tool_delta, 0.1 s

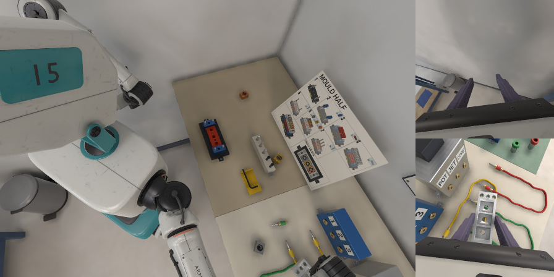R 378 812 -173, 23 92 -31, -79 0 -61, 58. L -370 714 509, -61 69 39, 68 20 70, 67. Base. Camera 1780, 1 91 42, 100 -1 0

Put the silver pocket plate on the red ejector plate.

R476484480507500483487 L500500500 B500500500
